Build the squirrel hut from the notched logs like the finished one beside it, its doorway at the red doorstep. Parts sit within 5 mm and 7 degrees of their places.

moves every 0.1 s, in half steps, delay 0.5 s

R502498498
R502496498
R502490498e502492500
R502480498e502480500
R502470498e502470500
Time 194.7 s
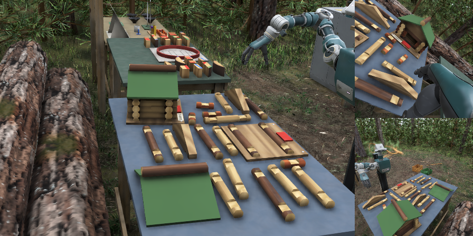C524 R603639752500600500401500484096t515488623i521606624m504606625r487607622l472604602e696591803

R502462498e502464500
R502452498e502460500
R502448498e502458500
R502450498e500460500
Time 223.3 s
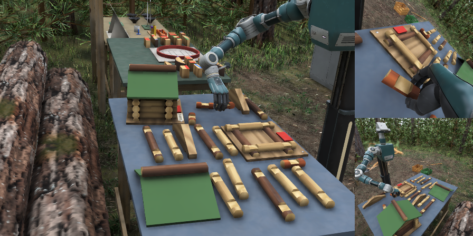C524 R556677691499600500551500414028t515526624i521568626m504569625r487561622l473563609e593598765

R555492469500464500500
R555494469500464500500
R555496469500464500500
R555498471502464498500
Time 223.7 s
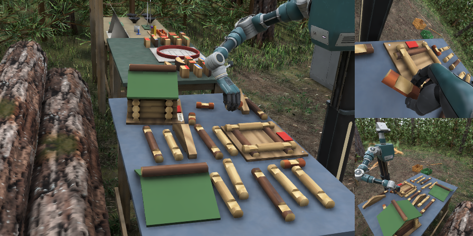C524 R568674685500600500573500431028t515526624i521568626m504569625r487561622l473563609e590598761

R555498471502462498500e481506462
R555498471500464500500
R555500469500464500500
R555504471500464500500
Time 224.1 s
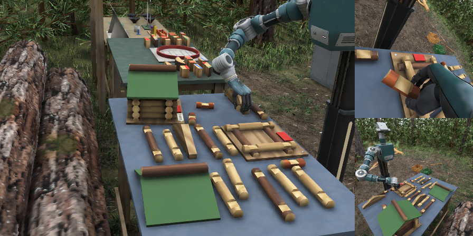C524 R579673679499600500588501453028t515526624i521568626m504569625r487561622l473563609e587600756

R555506471500464500500
R551508471500464500500
R547510474500468500500
R541514477500472500500
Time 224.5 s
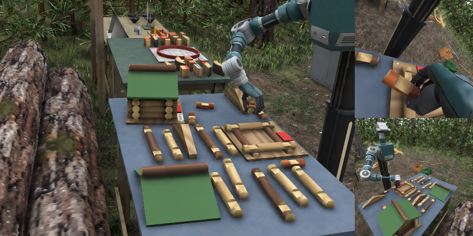C524 R590672673500600500598500479028t515526624i521568626m504569625r487561622l473563609e584602749

R534520484500480500500
R525524487500486500500
R513516492500492500500
hold
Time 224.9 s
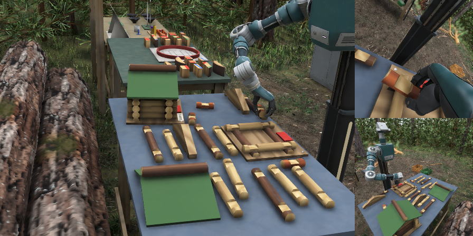C524 R601674667500600500600500505028t515526624i521568626m504569625r487561622l473563609e582605739

hold
hold
hold
R502500498
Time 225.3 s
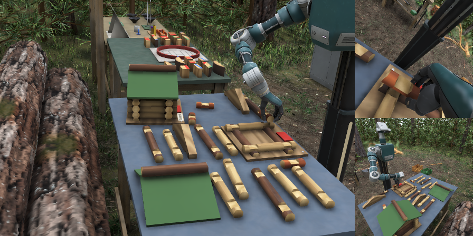C524 R608678663500600500598500521028t515526624i521568626m504569625r487561622l473563609e582609731

hold
R502502500
hold
R502500500
hold
R502500498
R500510498502500500500
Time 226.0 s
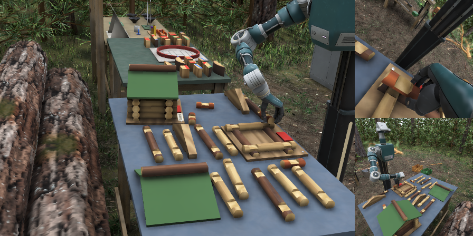C524 R608679663500600500597500523028t515526624i521568626m504569625r487561622l473563609e582609730

R500520498504500501500t500520494
R502522498504498501500
R502520498
R502516498
R502514498
R502510498
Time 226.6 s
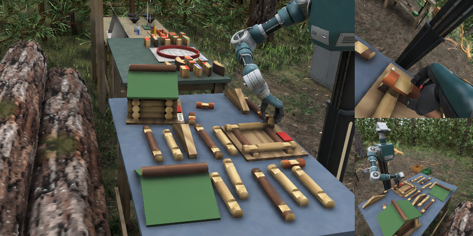C524 R608680663500600500597500523028t515526624i521568626m504569625r487561622l473563609e582610730

R502506500t501515496i499490497m500494498
Rt500505499i500497499m500498499
R502498500t500499500i500501500m500501500r500501500l500501500
Rt500499500i500501500m500501500r500502500l500502500
